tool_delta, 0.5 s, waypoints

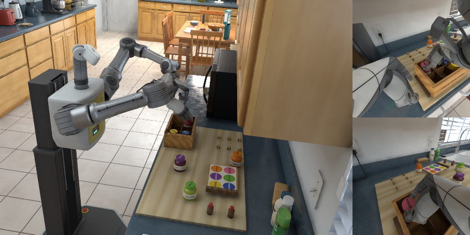R 114 799 1590, 50 81 31, 52 0 -85, 21, tips 14 24 134, 17 74 135, 7 48 68, -11 47 60. L 57 769 1710, -13 91 -39, -95 0 33, 24, tips 14 -23 134, 16 -79 136, 7 -47 80, -11 -43 72. Base. Camera 907, 3 45 89, 100 -6 0

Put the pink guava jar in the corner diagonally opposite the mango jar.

R488500516500500500503t500498500i500502500m500499501r500499500 L501501500t500500500i500500499m499500500r500500500 B500500500
